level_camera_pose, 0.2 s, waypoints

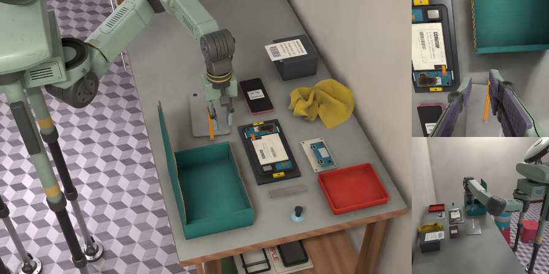R -13 1199 1171, 2 100 -7, -99 0 -17, 28. Base. Camera 1303, -3 73 68, 100 5 0
R497800543502600493401500483028 B500500500

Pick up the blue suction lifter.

R514784534507598481405500468028 B499500500
